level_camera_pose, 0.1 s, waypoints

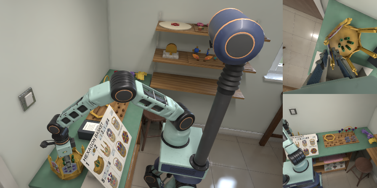R -326 846 583, 1 100 0, -44 1 90, 20. Base. Camera 970, 3 55 83, 100 -6 0
R418712396501600500456501590020 B500500500

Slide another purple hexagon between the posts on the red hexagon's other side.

R418711396500600500456500590022 B500501499
